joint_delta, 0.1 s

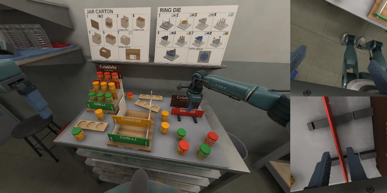R joints 85 43 -89 72 -93 87 -50, 559 -298 87, 0 0 -100, 98 -19 0, 28. L joints 3 125 26 123 -46 91 -139, 296 293 331, 0 0 -100, 0 -100 0, 110. Torso joints 408. Base. Head -2 36. Camera 117 -4 502, 81 -3 -59, -4 -100 0

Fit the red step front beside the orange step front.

R490496474493503465495500 L501502502496503504498500 T497 B500500500
